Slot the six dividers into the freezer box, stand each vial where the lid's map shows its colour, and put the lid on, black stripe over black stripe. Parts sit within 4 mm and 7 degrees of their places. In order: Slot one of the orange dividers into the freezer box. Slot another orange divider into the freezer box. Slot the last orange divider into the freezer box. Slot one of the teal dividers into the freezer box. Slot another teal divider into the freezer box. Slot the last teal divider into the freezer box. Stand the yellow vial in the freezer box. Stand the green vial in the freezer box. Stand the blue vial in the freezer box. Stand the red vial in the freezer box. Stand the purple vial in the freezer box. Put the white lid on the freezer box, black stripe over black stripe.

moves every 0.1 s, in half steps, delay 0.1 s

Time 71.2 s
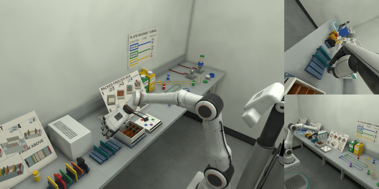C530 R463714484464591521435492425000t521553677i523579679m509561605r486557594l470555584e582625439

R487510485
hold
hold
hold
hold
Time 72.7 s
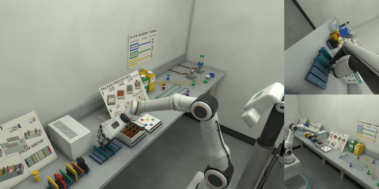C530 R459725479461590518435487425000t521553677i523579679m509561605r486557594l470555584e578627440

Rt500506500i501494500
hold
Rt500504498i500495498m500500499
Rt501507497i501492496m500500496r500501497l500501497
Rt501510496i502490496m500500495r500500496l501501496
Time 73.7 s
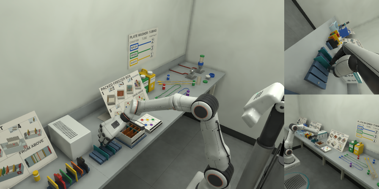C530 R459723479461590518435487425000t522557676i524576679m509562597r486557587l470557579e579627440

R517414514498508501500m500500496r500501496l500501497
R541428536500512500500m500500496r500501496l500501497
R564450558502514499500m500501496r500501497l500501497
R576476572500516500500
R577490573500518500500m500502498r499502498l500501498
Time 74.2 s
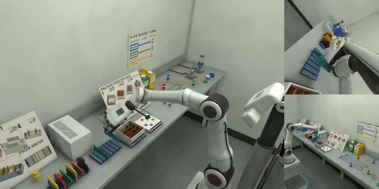C530 R467705487462590522429487431000t522557676i524576679m509562591r486558582l469559574e588623435

R575498570500516497500
R567502564500514497500
R551512548500512497500r500502499
R535518533500510497500
R520514517
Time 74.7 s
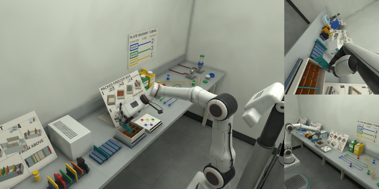C530 R485704505465590526420486441000t522557676i524576679m509564589r486560580l469560572e595622434

hold
hold
hold
R500506500500504503500
R501514502497506505500t501507498i501492497
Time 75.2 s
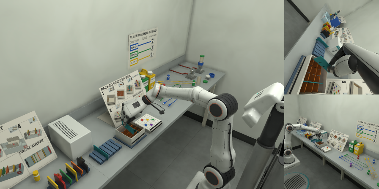C530 R487706507467590527419487443000t522557676i524576679m509564589r486561579l469560572e595622435

R501520502t501506498i500493497
R503520500498498501500i500494498r500500501l501499501
R502518499498488501500t501505498m500499501
R500514500501476502500m500499502r500499502l501499502
R498510501500468500500t501504499i501494498m500499503l501499502
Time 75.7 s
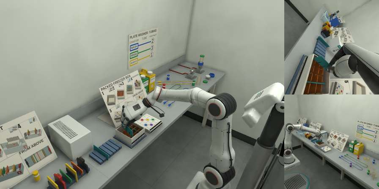C530 R487711507464590525420484442000t522557676i523577678m509564590r486561580l469559573e594622437

R500506500499468498500i501495498m500500503r500499502
R501504502499480498500l500499502
Rm500500502r500499502
R502498499
Rl501500501
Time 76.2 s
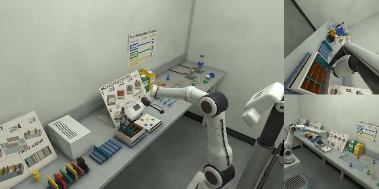C530 R487713507460590517434484427000t522556677i523576678m509563593r486560583l469558575e589625444

hold
hold
R500500497503498497500m500500501
R499502496508496494500
R497506497506498495500
R500512500
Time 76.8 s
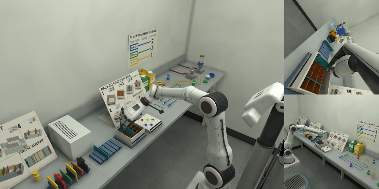C530 R487713506462590518434487426000t522556677i523576678m509563595r486559584l470557576e589625444

R503520500
R502524499
R502522499
R502522499
R502522499
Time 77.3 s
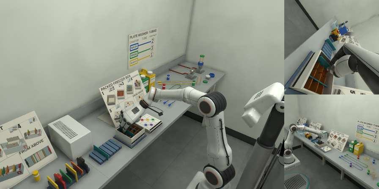C530 R486719507462591519434489426000t522556677i523576678m509563595r486559584l470557576e588626445

R502520499
R504518502494500505500
R505514503489500509500
R505512503488500510500
R504510502488500510500
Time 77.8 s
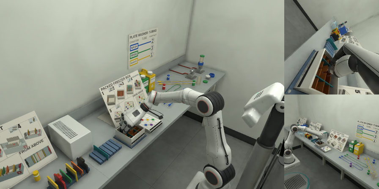C530 R487724507459590515435483426000t522556677i523576678m509563595r486559584l470557576e586627448

R503508500492500506500
hold
hold
Rt501502499i500498499
Rt501500500i500500501
Rt500499500i500501500
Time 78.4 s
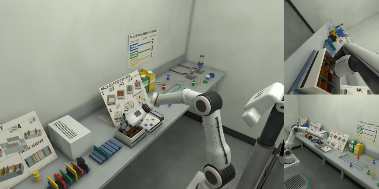C530 R487725507455589511436476427000t521557676i523577678m509563595r486559584l470557576e586628451

R502502499t500498500i500501499
Rt501497500i500502499
Rt501496500i500503499
hold
Rt502496501i500502500
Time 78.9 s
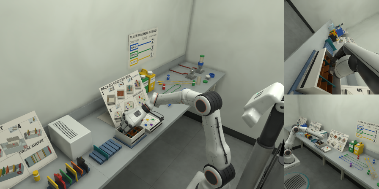C530 R486726507455589511435476427000t520555676i523580678m509563595r486559584l470557576e586628451

R503500500t502496501
R504500502t502496501i499502501
R504498502i499502501
R505496503t503496501
R505494503t503497501i500499500
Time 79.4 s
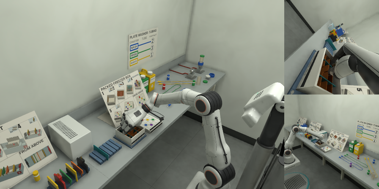C530 R487726507455589510436476427000t520552676i523582678m509563595r486559584l470557576e586628451

R504490502i500499500
R504488499
hold
Rt501500500
Rt501501500
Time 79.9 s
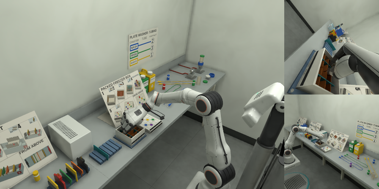C530 R487724508455589511435476427001t522550677i523581678m509563595r486559584l470557576e586628451

hold
R502486499t500502499i500498499m499499510r500498510l500498508
R502464499t500506498i501494498m499499508r500498508l500498507
R491450489t500509497i501491497m500500502r499500502l501500502
R473452468502500499500t500509498i501491498m500500495r500500496l501501496
R453468448503498497500t499497502i499504502m500500503r500500503l501500502
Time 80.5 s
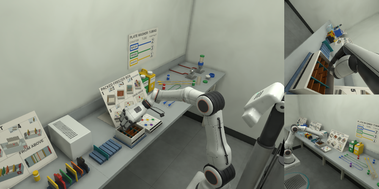C530 R486717506455589511435476427000t522556675i524575676m509562601r486558590l470556581e587627449

R439482434506498498500t500497501i500504501r500499504l500499504
R433494426506500498500t500497501i500504501m500500503r500500503l500500502
R432496422504500499500i500502500m500500502r500500501l500500502
R433496423504500499500r500500501
R433496423504500499500
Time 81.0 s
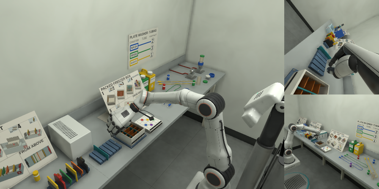C530 R468714488459590514435482426000t521553676i523579678m509562604r486557593l470556584e585625441

R435498426506500500500
R441500432506498500500
R451506445
R464512460501500502500
R479512475501500502500
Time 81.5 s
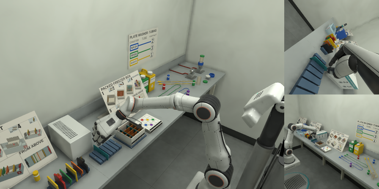C530 R452715471461590518435487425000t521553676i523580678m509562606r486557594l470556585e580626437

R494506490
hold
hold
hold
hold
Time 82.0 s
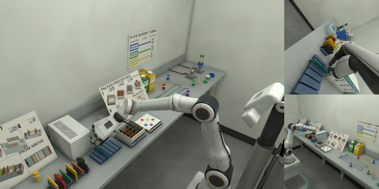C530 R450716469461590518435487425000t521553676i523580678m509562606r486557594l470556585e578626436

R503512503
R504526505
R503530503
R503524500
R503520500
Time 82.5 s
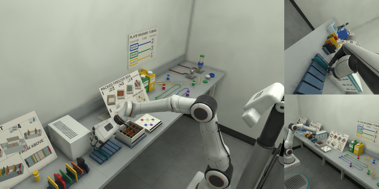C530 R450722469461590518435487425000t521553676i523580678m509562606r486557594l470556585e577627437

R503516500
R503508500
hold
hold
Rt500503500i500499500
Rt500505500i500497500
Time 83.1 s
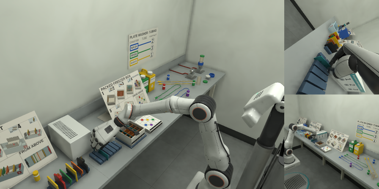C530 R451725469461590518435487425000t521553676i523580678m509562606r486557594l470556585e576627438

hold
Rt500504500i500496500
Rt500502499i500498499m500500499l500500499
Rt501506498i501494498m500500497r500501497l500500497
Rt501509496i502491496m500499495r500500496l501501496
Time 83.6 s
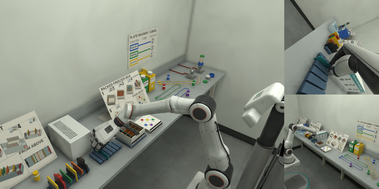C530 R451725469461590518435487425000t521556677i523578678m509562605r486557594l470556585e576627438

Rm500500495r500500496
Rt501509497m500500495r500500496l501501496
Rm500500495r500500496
Rm500500496r500500496l501501497
Rm500500496r500501496l500501497
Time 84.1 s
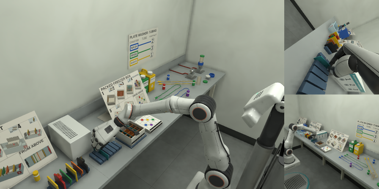C530 R451725469461590518435487425000t522558676i524577677m509562597r486557587l470557579e576627438

Rm500500496r500501496l500501497
R503494500
R503474500m500500496r499501496l500501497
R503450500
R505426503500502500500m500501497r499501497l500501497
